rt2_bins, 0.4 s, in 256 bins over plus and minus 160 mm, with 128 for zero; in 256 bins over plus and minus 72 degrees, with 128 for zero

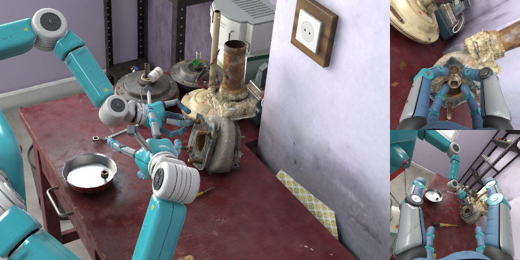R 372 -269 377, 16 94 -29, 96 -23 -19, 126, tips 0 -73 123, 72 0 123, 0 72 123, -72 0 123. L 656 59 130, 93 -23 -29, 35 26 90, 35, tips 0 25 123, 24 0 123, 0 -24 123, -24 0 123. Camera -99 -1242 1227, 41 68 -60, 87 -49 5

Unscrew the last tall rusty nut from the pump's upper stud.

0 128 128 128 128 128 128 0 128 128 128 128 128 128 128 128 128 128 128 128 128 128 128 181 120 108 212 128 123 128 123 128 128 128 133 128 134 128 128
